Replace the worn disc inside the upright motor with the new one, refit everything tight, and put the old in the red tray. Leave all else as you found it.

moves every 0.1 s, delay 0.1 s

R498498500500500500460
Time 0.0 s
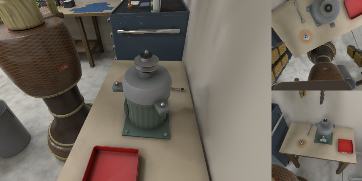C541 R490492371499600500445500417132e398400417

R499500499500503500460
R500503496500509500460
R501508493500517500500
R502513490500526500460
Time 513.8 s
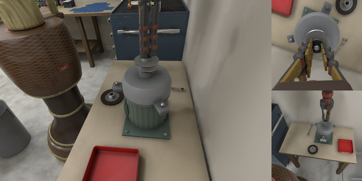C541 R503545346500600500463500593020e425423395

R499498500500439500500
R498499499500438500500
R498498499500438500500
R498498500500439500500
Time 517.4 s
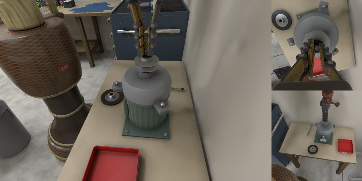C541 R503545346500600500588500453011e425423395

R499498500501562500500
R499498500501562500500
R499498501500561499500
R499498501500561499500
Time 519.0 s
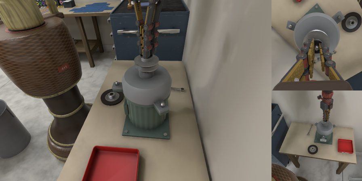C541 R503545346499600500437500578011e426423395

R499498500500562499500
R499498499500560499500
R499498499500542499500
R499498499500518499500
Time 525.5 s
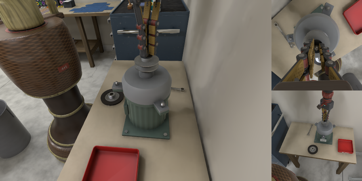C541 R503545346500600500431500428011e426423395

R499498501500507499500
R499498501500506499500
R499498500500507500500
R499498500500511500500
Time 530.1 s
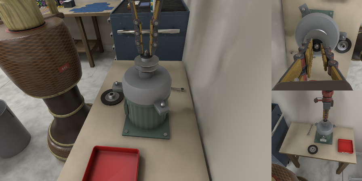C541 R503542346500600500400500503019e425421396

R483486511
R473496518
R462506527
R455514532
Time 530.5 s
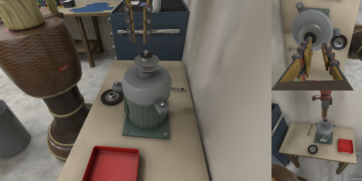C541 R497537350500600500400500503027e418416400

R456529531
R463542525
R471553519
R477558515
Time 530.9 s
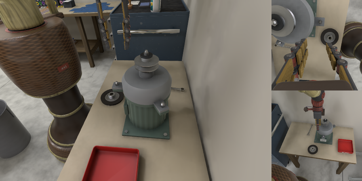C541 R478551364500600499400500503045e412413405

R479559514
R479559514500500499500
R479558514
R480558514
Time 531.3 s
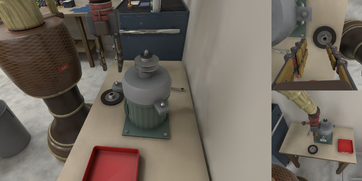C541 R471573369500600500400500503045e417420402

R482555512
R486549509
R492536505
R496523502
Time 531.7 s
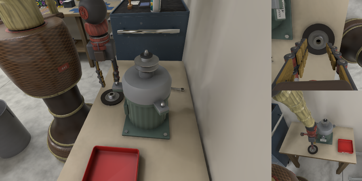C541 R464597374500600500400500503045e426433397

R498510500
hold
hold
hold
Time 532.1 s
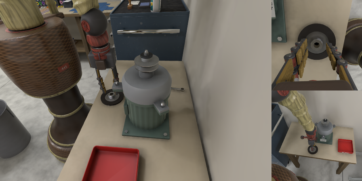C541 R463604375500600500400500503045e429437395

hold
hold
R499506500
R499513501
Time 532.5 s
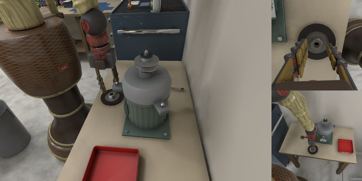C541 R463604375500600500400500503045e429438395

R499517501
R500513500
R499507500
hold
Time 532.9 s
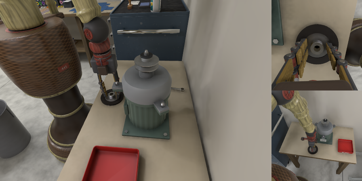C541 R464610375500600500400500503045e431442394

hold
R499498500500500500480
hold
hold
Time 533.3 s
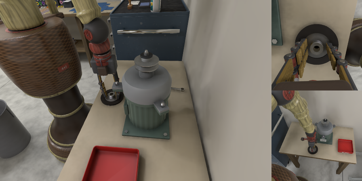C541 R463611375500600500400500503045e432443394

hold
hold
hold
hold
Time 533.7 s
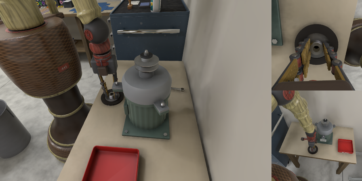C541 R463611375500600500400500503030e432443394

hold
R499498500500500499493
R499498500500500499504
hold
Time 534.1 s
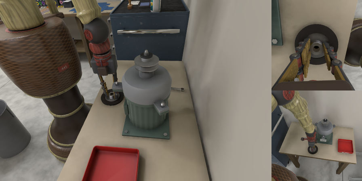C541 R463611375500600500400500503030e432443394

hold
hold
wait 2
R499489499
R499477498
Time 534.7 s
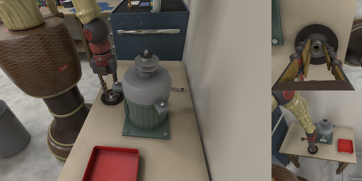C541 R463611375500600500400500503029e432443394

R499462495
R499451492
R501443488
R501441487
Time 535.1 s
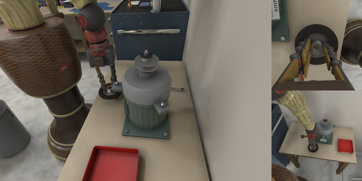C541 R463597373501600499400501503029e425432397

R501441487
R501442486
R501444481
R502448473
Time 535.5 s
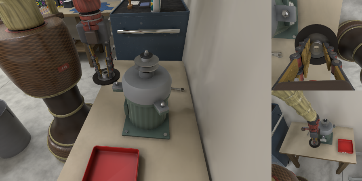C541 R464574368501600500400501503029e413418402

R504458461
R506470451
R507486445500500501500
R507497443
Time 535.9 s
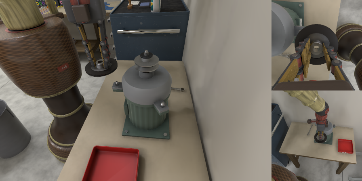C541 R466557353501600500400501503029e407413400

R506508443
R506515445
R505524450
R505531454
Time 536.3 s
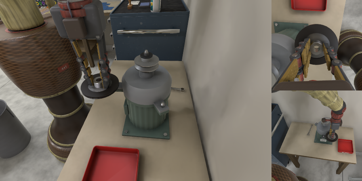C541 R469560330500600501400500503029e412422386

R505536457
R505539459
R506540460
R505540461
